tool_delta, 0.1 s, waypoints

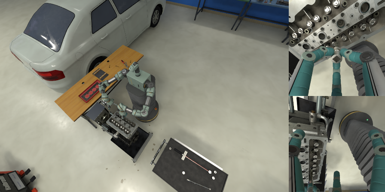R -563 1490 729, 14 99 6, 75 -14 65, 142, tips 0 -82 147, 71 41 147, -71 41 147. L -405 1499 555, -10 98 -15, -80 1 60, 17, tips 0 17 145, 15 -7 145, -13 -9 144. Base. Camera 2515, -7 87 49, 100 9 0

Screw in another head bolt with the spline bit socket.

R501500499500500500500i499500500m500500499 L500500492500500425485t500477488i472512481m525517480 B500500500
